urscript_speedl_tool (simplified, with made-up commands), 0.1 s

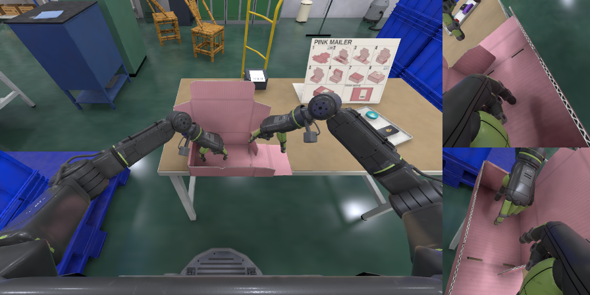R 162 481 386, -2 100 0, -93 -2 36, 72, tips 15 -12 123, 16 106 123, 6 43 74, -10 40 66, -22 39 59. L -28 578 395, 1 100 0, -100 1 -6, 46, tips 15 -5 123, 14 -89 125, 6 -43 75, -10 -40 66, -21 -39 59. Base. Head 0 52. Camera 1394, 0 79 62, 100 0 0

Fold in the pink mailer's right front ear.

right: speedl(in_tool([-0.135, -0.096, 0.070, -0.43, -0.01, -0.05]), a=5)
right: rq_move(65)
right: set_thumb([0.000, 0.000, 0.000])
right: set_index([0.000, 0.000, 0.000])
right: set_middle([0.000, 0.000, 0.000])
right: set_ring([0.000, 0.000, 0.000])
right: set_little([0.000, 0.000, 0.000])
left: speedl(in_tool([0.000, 0.000, 0.000, 0.00, 0.00, 0.00]), a=5)
left: rq_move(130)
left: set_thumb([0.000, 0.000, 0.000])
left: set_index([0.000, 0.000, 0.000])
left: set_middle([0.000, 0.000, 0.000])
left: set_ring([0.000, 0.000, 0.000])
left: set_little([0.000, 0.000, 0.000])
set_base([0.000, 0.000, 0.00])
set_head([0.00, 0.00])
